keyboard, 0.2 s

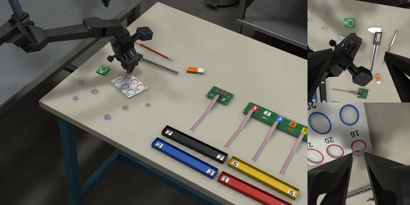R -39 1174 1382, 22 97 11, -48 0 88, 15. L -98 932 1451, 0 100 -4, 47 4 88, 66. Camera 2010, 3 69 72, 100 -4 0

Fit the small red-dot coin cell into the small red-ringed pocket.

R> f6 x1
